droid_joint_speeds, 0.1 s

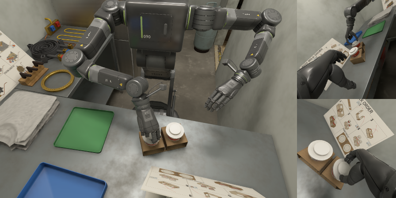R joints 73 19 -85 95 47 -65 49, 496 44 113, -1 0 -100, 86 52 0, 50, tips 15 15 124, 23 81 125, 6 79 125, -10 41 60, -21 41 54. L joints 105 106 -126 127 -57 24 122, 329 309 153, 29 -28 -91, -65 64 -41, 89, tips 15 5 124, 21 -99 125, 4 -99 125, -13 -99 122, -27 -96 106. Torso joints 342. Base. Camera 851 85 763, -64 -10 -76, -15 99 0

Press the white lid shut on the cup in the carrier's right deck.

[0.06, 0.01, 0.04, 0.04, 0.07, -0.07, -0.01, 0.32, 0.000, -0.073, 0.008, 0.003, 0.070, 0.010, 0.000, 0.066, 0.000, 0.000, 0.000, 0.000, 0.009, -0.010, 0.013, 0.00, 0.00, 0.00, 0.00, 0.00, 0.00, 0.00, 0.07, 0.000, 0.000, 0.000, 0.000, 0.000, 0.000, 0.000, 0.000, 0.000, 0.000, 0.000, 0.000, 0.000, 0.000, 0.000, 0.000, 0.000, 0.000, 0.00]
